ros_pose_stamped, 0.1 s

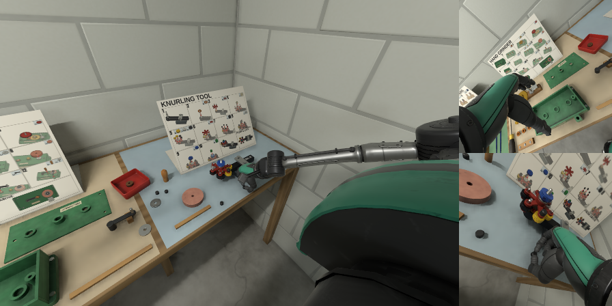R 416 -400 851, 0 -1 -100, 99 -11 0, 1, tips 18 34 106, 18 57 108, 6 44 65, -10 41 59, -21 40 53. L 439 264 1102, 0 0 -100, -100 0 0, 96, tips 15 12 123, 21 -106 124, 4 -106 125, -13 -107 122, -28 -104 102. Base. Head -38 34. Camera 101 -54 1370, 61 -50 -61, -61 -79 4
right_pose: {position: {x: 0.4160, y: -0.4003, z: 0.8511}, orientation: {x: 0.745, y: 0.667, z: -0.003, w: 0.001}}
right_gripper: {position: 0.0014}
right_thumb: {thumb_x: 0.0180, thumb_y: 0.0338, thumb_z: 0.1062}
right_index: {index_x: 0.0185, index_y: 0.0568, index_z: 0.1077}
right_middle: {middle_x: 0.0064, middle_y: 0.0436, middle_z: 0.0651}
right_ring: {ring_x: -0.0096, ring_y: 0.0408, ring_z: 0.0586}
right_little: {little_x: -0.0212, little_y: 0.0403, little_z: 0.0527}
left_pose: {position: {x: 0.4390, y: 0.2638, z: 1.1021}, orientation: {x: 0.707, y: -0.707, z: 0.000, w: 0.000}}
left_gripper: {position: 0.0960}
left_thumb: {thumb_x: 0.0151, thumb_y: 0.0120, thumb_z: 0.1231}
left_index: {index_x: 0.0211, index_y: -0.1057, index_z: 0.1242}
left_middle: {middle_x: 0.0040, middle_y: -0.1062, middle_z: 0.1253}
left_ring: {ring_x: -0.0125, ring_y: -0.1069, ring_z: 0.1215}
left_little: {little_x: -0.0281, little_y: -0.1044, little_z: 0.1022}
base: {forward: 0.0000, left: 0.0000, turn_left: 0.000}
head: {pan: -0.657, tilt: 0.598}

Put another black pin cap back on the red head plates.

right_pose: {position: {x: 0.4161, y: -0.4003, z: 0.8615}, orientation: {x: 0.745, y: 0.667, z: -0.003, w: 0.001}}
right_gripper: {position: 0.0000}
right_thumb: {thumb_x: 0.0180, thumb_y: 0.0356, thumb_z: 0.1049}
right_index: {index_x: 0.0190, index_y: 0.0525, index_z: 0.1054}
right_middle: {middle_x: 0.0064, middle_y: 0.0446, middle_z: 0.0643}
right_ring: {ring_x: -0.0106, ring_y: 0.0417, ring_z: 0.0577}
right_little: {little_x: -0.0213, little_y: 0.0414, little_z: 0.0519}
left_pose: {position: {x: 0.4391, y: 0.2637, z: 1.1021}, orientation: {x: 0.707, y: -0.707, z: 0.000, w: 0.000}}
head: {pan: -0.654, tilt: 0.597}
